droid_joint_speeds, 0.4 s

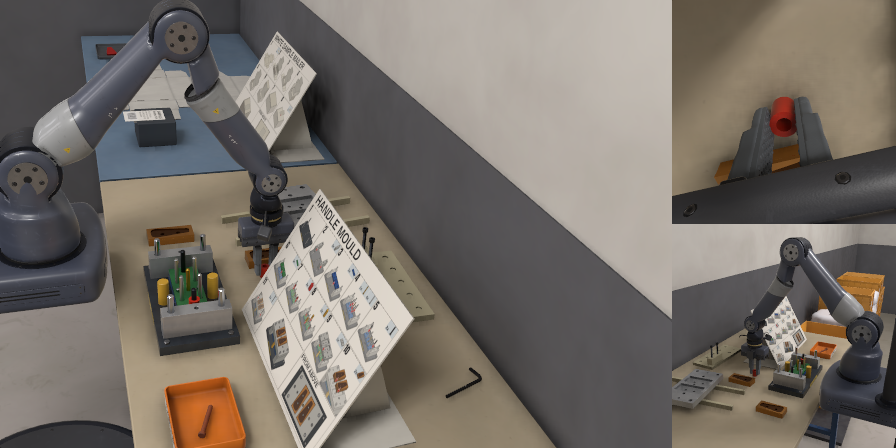R joints 2 53 92 0 35 88, 500 -18 27, 0 0 -100, -100 0 0, 20. Torso joints 595. Base. Camera 159 -1294 899, 32 81 -49, 94 -32 7

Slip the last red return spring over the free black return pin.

[0.00, -0.03, 0.01, 0.00, 0.02, 0.00, 1.00, 0.000, 0.000, 0.000, 0.000]
